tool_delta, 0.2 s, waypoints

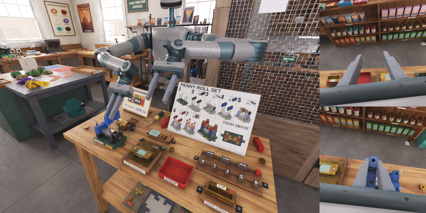R -247 359 596, -35 72 -60, -86 0 51, 22. L -14 220 493, -36 57 -74, -90 0 44, 58. Base. Camera 538, 0 46 89, 100 1 0

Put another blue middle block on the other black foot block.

R475499527500499501478 L500500500500499500500 B500500500
